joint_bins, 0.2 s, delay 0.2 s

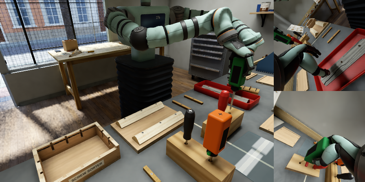R joints 74 26 -49 73 67 -99 97, 633 -55 1049, 3 12 -99, 98 -21 0, 37, tips 9 15 104, 19 63 105, 4 67 105. L joints 70 57 -80 78 142 -63 -56, 513 199 927, 0 0 -100, -1 100 0, 55, tips 13 -5 104, 18 -73 105, 3 -73 105. Torso joints 308. Base. Camera 880 -672 1251, -75 50 -43, 57 82 -5

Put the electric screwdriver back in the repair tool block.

124 127 126 126 122 134 126 70 128 128 128 128 128 128 128 128 128 128 128 128 128 128 128 128 175 128 128 128 128 128 128 128 128 128 128 128 128 128
